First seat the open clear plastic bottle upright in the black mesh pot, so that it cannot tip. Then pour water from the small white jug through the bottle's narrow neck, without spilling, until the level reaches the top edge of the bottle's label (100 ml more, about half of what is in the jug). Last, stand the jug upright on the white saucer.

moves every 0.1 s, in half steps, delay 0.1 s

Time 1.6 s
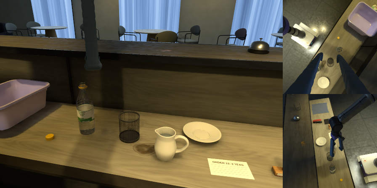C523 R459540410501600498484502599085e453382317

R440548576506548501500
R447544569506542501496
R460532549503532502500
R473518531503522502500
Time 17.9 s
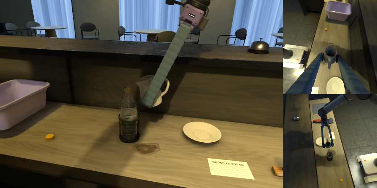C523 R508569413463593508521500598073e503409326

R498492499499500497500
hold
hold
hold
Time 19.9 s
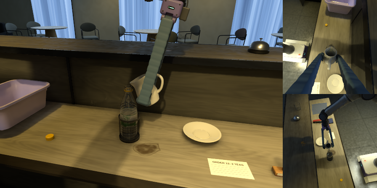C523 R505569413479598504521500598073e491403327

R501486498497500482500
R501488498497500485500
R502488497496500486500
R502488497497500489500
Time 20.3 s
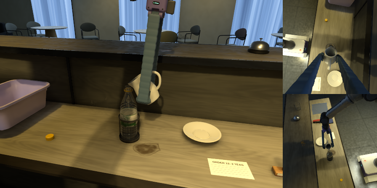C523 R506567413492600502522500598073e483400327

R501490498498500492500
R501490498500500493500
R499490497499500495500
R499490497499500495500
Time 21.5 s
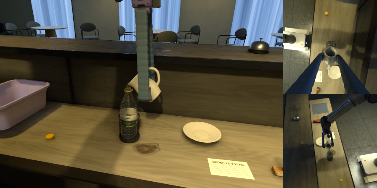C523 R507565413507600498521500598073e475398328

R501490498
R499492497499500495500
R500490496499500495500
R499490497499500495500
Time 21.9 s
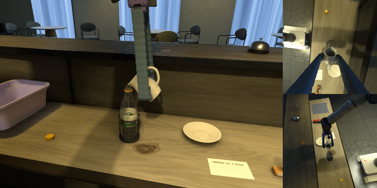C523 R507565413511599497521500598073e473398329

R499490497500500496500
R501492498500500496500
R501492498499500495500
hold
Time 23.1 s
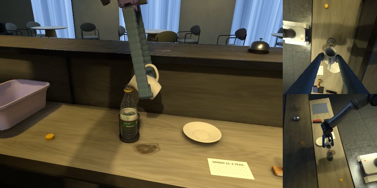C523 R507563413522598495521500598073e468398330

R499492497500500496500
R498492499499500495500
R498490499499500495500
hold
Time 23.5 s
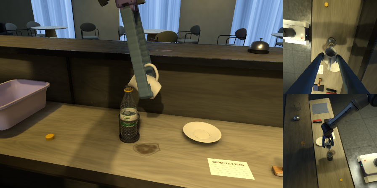C523 R507562413525597494521500598073e466399331

R502492497500500496500
hold
R499490497499500497500
R498492499499500497500
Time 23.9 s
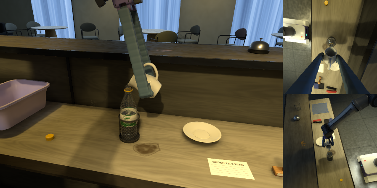C523 R508562413527596494521500598073e464398331

hold
hold
hold
hold
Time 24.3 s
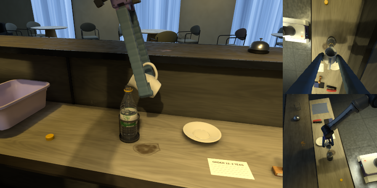C523 R508562413528596494521500598073e464399331

R499494497
R500494496
hold
hold
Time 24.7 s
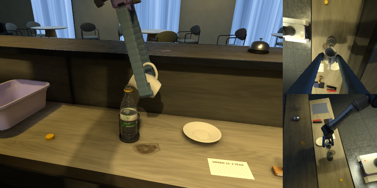C523 R508562413528596494521500598073e464398331

hold
hold
R499492497499500497500
R502488497498500492500
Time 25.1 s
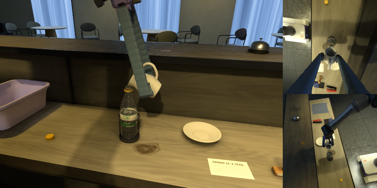C523 R508562413528596494521500598073e464398331

R501488498499500490500
R500490500500500493500
R501494498500500500500
R499498497502500508500
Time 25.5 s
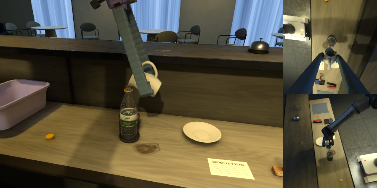C523 R508560413533594493521500598073e461399332

R499504497504500516500
R499506497506500522500
R499508497504500525500
R498510499504500525500
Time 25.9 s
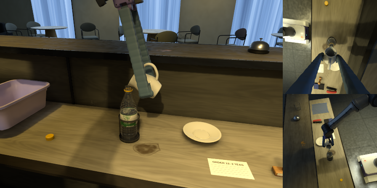C523 R508563413522597495521500598073e469398330

R496508500505500524500
R496504500505500519500
R498498499505500512500
R498498499504500509500
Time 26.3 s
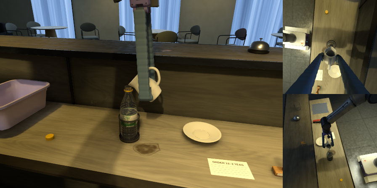C523 R507565413507600498521501598073e476399328

hold
hold
hold
hold
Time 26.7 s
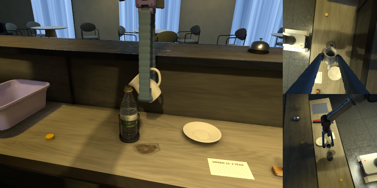C523 R507565413503600500521500598073e478398328

hold
hold
hold
hold
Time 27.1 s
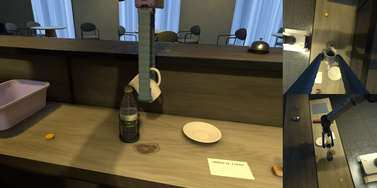C523 R507565413503600499521500598073e478398328

hold
hold
hold
hold
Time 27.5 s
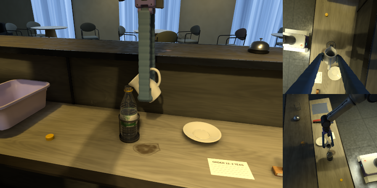C523 R507565413503600499521500598073e478398328

R504496498501500503500
R509498496502500508500
R515502495503500515500
R525506493506500522500
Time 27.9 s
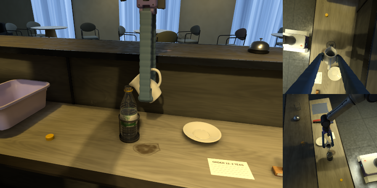C523 R508566413499600500521500598073e482400327

R534512494507502527500
R542518494508506530500
R556526500509512528500
R564532505508518526500
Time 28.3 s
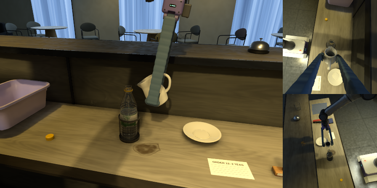C523 R516570412479598505524500597073e501408326

R570536506509520524500
R574540508509522524500
R574542508510524522500
R575542511513524521500
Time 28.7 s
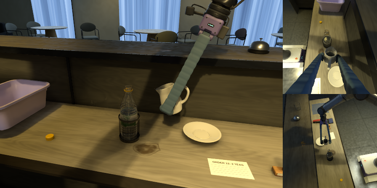C523 R529578414464592513536501593073e516420325

R575540511514524520500
R575540513514526520500
R573540517514526520500
R571538518517524519500
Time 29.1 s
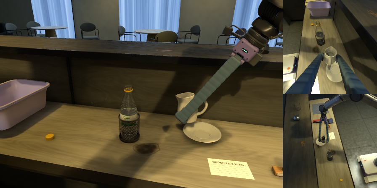C523 R547589418452582530554501584073e540442320

R564532516516522516500
R557528514514520512500
R539518509509514508500
R524510507507510504500
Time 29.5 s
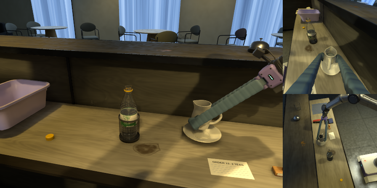C523 R560597421447572545565501576073e551458315

R511500502
R501496498500502500500
hold
hold
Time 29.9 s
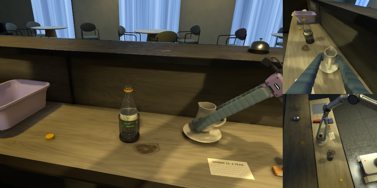C523 R562598422448571548568500573073e552458314

hold
hold
hold
R498494499
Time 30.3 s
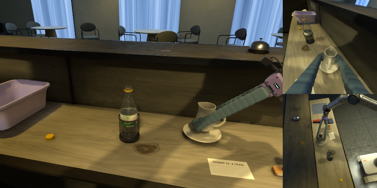C523 R562598422448571548568500574073e552458314

hold
hold
hold
R498498499
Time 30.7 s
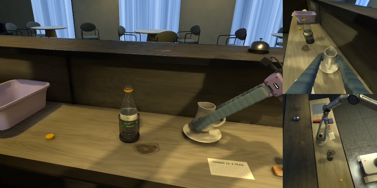C523 R562598422448571548568500574073e552458314

R498504499
R497510501
R496516502
R496518502
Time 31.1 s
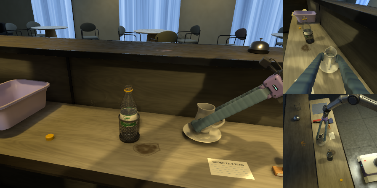C523 R561601422448571548568500574073e552461315

R497516501
R498512499
R498508499
R500504500
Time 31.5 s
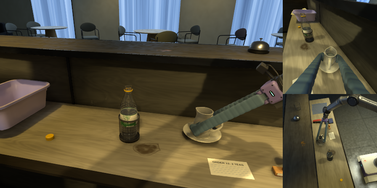C523 R561605423448571548568500574073e552464315

R501500498500500500525
R499498497
hold
hold
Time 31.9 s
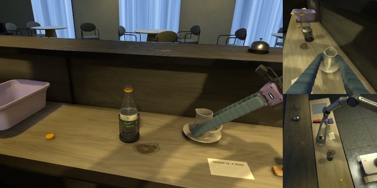C523 R561606423448571548568500574073e552465316

hold
hold
hold
hold
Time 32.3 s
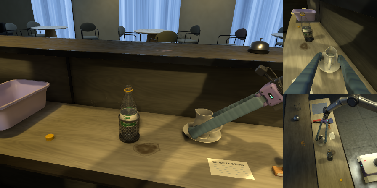C523 R561606423448571548568500574098e552465316

R505488496
R510478490500500500503
R518464480
R524452475500500500504
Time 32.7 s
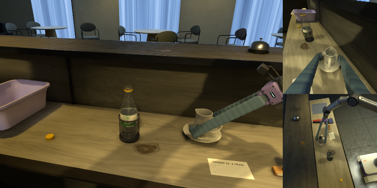C523 R562603422448571548568500574101e553462314

R532440468
R537430464500500500503
R538428462
R535430463
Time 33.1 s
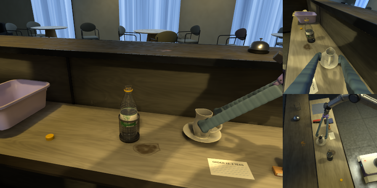C523 R570591415448571549568499573107e555452308

R533438466
R530444471
R522460478
R512474486500498500503
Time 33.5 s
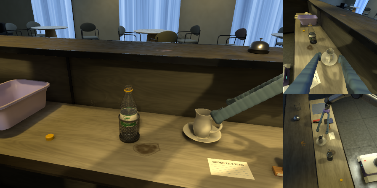C523 R577579409448571548568500573107e557447302

R504486493
hold
hold
hold
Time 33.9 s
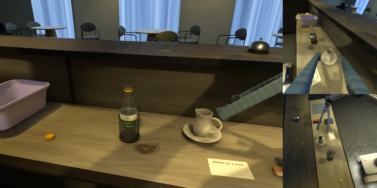C523 R578577407448571548568500574110e557446302

hold
hold
hold
hold
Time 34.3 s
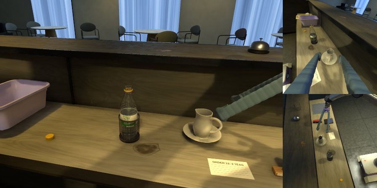C523 R578577407448571548568500574110e557446302

hold
hold
hold
hold
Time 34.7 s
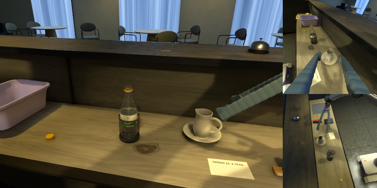C523 R578577407448571548568500574110e557446302

hold
hold
hold
hold
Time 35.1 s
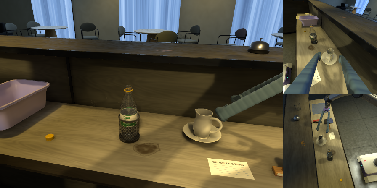C523 R578577407448571548568500574110e557446302

hold
hold
hold
hold
